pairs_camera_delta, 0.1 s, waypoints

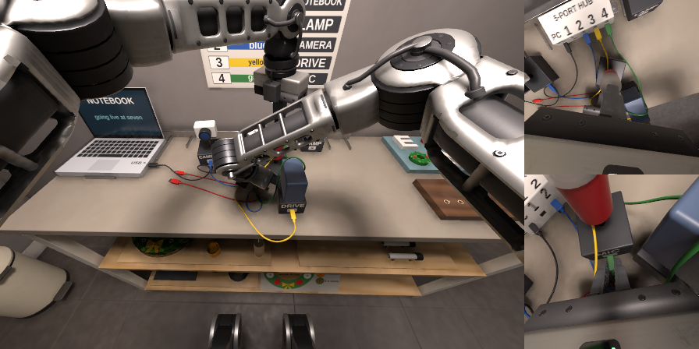R 4 16 529, 33 23 91, 82 41 -40, 11. L 45 -135 455, 5 63 77, 82 41 -40, 0. Base. Head 0 46. Camera 422, 0 -70 -72

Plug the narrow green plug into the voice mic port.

R: position x=+0 y=+0 z=+1 rotation rx=+0.0 ry=+0.1 rz=-0.3 grip=+15 | L: position x=-3 y=-11 z=-12 rotation rx=-0.4 ry=-0.3 rz=+0.0 grip=+26 | base forward=+0 left=+0 turn_left=+0.0 | head pan=-0.2 tilt=-0.1
